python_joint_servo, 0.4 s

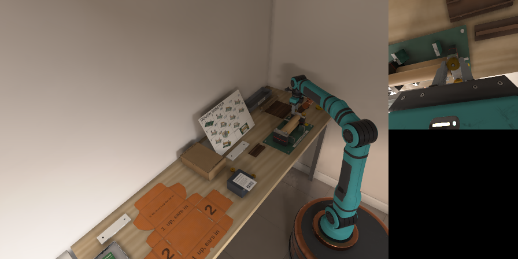R joints 53 4 93 0 84 146, 440 -507 127, 0 1 -100, -33 -94 0, 29. Base. Camera 349 1047 1269, 39 -66 -64, -90 -41 -13
arm.servo_j([0.929, 0.062, 1.624, 0.001, 1.461, 2.553])
arm.gripper.move(0.029)
base.move(0.000, 0.000, 0.000)

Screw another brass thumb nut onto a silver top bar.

arm.servo_j([0.928, 0.062, 1.624, -0.001, 1.459, 1.634])
arm.gripper.move(0.044)
